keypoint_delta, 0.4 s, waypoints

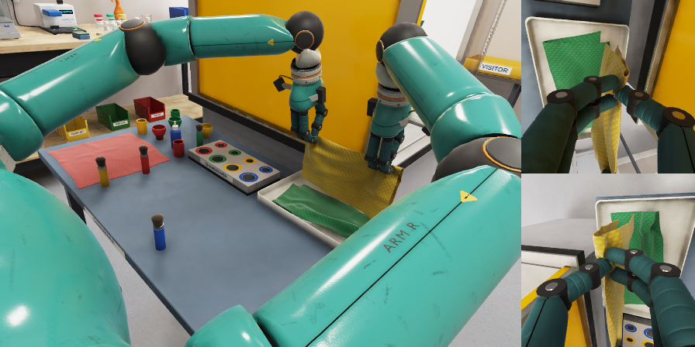R 270 297 580, 21 95 21, -66 30 -69, 0, tips 0 -5 145, 12 7 147, -12 9 145. L 133 300 694, 21 95 21, 66 -30 69, 0, tips 0 16 144, 12 3 145, -12 2 145. Base. Camera 470, 3 50 86, 100 -7 0

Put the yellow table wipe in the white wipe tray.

R521514522512493512513496513t500506498i500493497m500499500 L521515522510493512511496513t500496499i500503499m500502499 B500500500
